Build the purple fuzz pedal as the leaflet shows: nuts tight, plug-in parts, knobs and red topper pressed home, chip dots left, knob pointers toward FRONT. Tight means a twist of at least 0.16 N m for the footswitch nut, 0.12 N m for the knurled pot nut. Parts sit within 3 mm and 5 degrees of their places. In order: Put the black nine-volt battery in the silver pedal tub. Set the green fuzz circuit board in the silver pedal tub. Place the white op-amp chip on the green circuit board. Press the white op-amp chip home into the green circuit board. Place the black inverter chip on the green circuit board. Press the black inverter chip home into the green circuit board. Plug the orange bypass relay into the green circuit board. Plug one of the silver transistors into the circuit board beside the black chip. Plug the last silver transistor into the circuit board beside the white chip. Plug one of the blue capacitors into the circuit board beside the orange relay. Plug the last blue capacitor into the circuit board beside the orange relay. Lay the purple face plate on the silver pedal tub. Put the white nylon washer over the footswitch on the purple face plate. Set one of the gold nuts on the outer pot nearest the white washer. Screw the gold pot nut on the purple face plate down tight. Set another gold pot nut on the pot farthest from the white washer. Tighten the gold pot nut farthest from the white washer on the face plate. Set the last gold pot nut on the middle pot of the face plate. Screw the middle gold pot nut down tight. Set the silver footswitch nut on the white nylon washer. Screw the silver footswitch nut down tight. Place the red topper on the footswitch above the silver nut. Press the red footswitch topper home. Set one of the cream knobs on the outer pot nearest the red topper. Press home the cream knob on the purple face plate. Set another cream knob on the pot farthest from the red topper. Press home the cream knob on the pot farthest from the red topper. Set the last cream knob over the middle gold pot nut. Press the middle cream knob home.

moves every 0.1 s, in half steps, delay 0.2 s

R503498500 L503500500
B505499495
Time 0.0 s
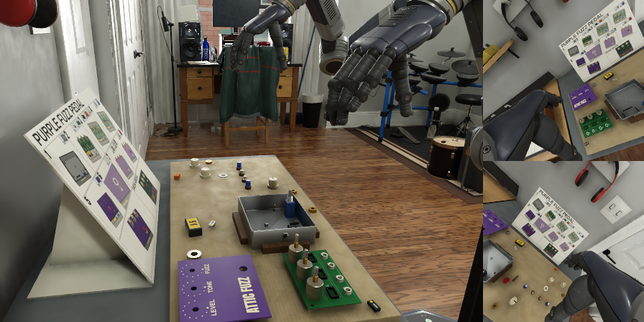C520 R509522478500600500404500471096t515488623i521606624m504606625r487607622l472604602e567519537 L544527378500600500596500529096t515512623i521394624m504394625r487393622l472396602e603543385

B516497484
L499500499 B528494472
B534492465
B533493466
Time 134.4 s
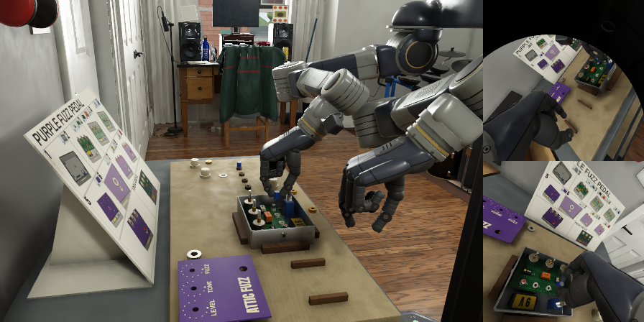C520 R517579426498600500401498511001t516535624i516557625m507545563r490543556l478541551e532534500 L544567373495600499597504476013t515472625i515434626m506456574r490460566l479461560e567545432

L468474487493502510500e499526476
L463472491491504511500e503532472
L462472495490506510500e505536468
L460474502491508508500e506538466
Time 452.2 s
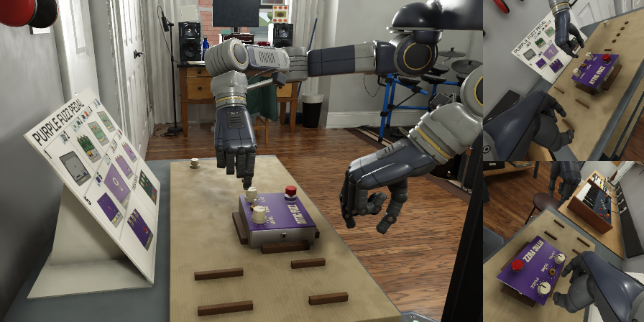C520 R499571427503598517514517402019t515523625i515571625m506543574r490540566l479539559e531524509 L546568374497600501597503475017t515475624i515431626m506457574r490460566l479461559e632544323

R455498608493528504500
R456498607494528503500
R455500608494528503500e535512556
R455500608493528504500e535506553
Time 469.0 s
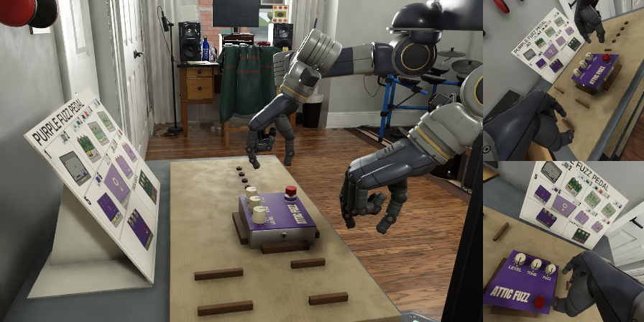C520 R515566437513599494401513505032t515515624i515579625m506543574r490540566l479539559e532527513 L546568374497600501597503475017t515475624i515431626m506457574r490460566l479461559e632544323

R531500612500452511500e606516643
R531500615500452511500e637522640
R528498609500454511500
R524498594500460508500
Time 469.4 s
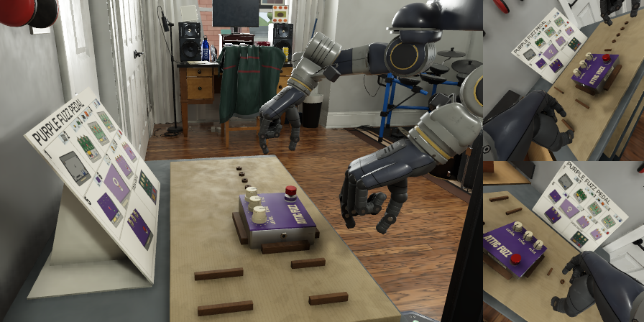C520 R521566462505600499405504469032t515515624i515579625m506543574r490540566l479539559e549529544 L546568374497600501597503476017t515475624i515431626m506457574r490460566l479461559e632544323

R518502572499470507500
R512508547500480506500
R505510526500488503500
R503506511
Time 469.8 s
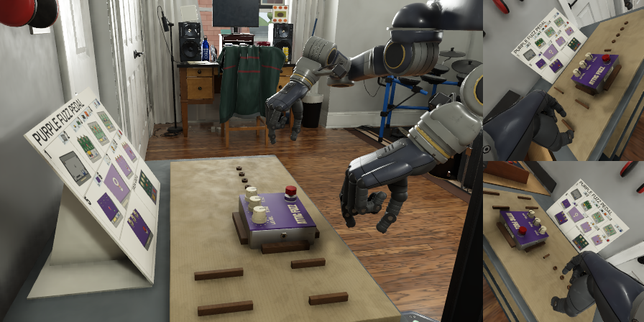C520 R526566481498600498417497445032t515514624i515579625m506543574r490540566l479539559e580535564 L546568374497600500597503476017t515475624i515431626m506457574r490460566l479461559e632544323

hold
hold
hold
hold
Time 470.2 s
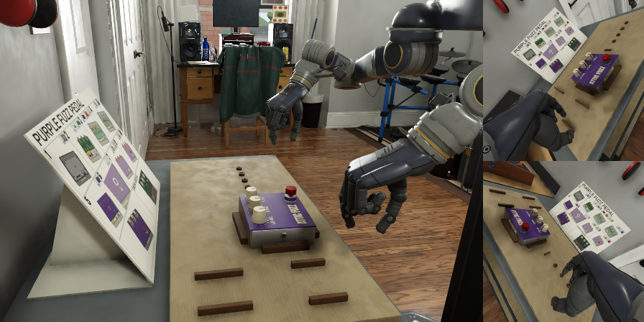C520 R526567483498600498419497442032t515514624i515579625m506543574r490540566l479539559e586537565 L546568374497600500597503476017t515475624i515431626m506457574r490460566l479461559e632544323

hold
hold
hold
hold
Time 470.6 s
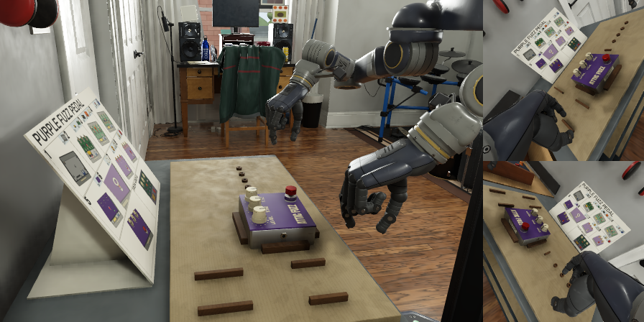C520 R526567483498600498419497442032t515514624i515579625m506543574r490540566l479539559e586537565 L546568374497600500597503476017t515475624i515431626m506457574r490460566l479461559e632544323

hold
hold
hold
hold
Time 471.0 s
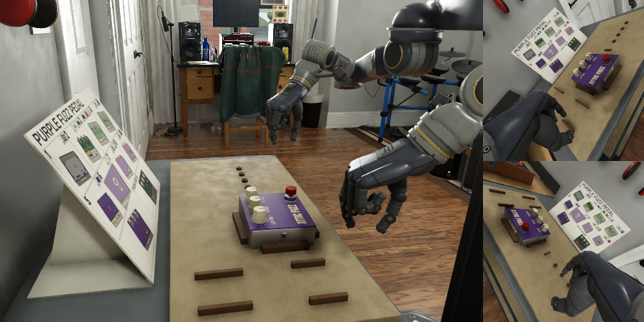C520 R526567483498600498419497442032t515514624i515579625m506543574r490540566l479539559e586537565 L546568374497600500597503476017t515475624i515431626m506457574r490460566l479461559e632544323

done
